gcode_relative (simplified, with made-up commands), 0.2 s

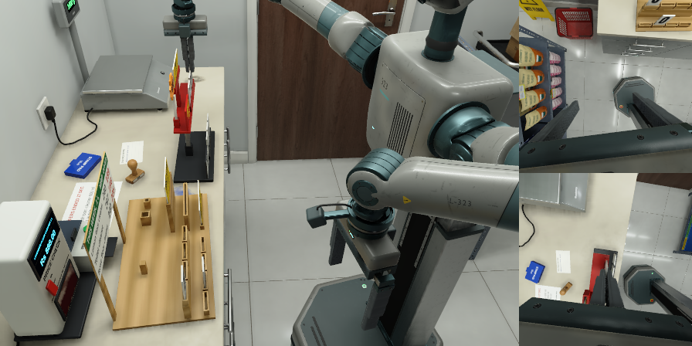R 531 -563 293, -1 -4 -100, -98 22 0, 3. L 385 352 285, 0 0 -100, 0 -100 0, 128. Base. Camera 674 746 937, -22 -73 -64, -96 27 1

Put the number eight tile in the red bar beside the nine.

T1 G91 G1 X0.0 Y0.0 Z-0.8 A0.0 B0.0 C0.0 S0.0
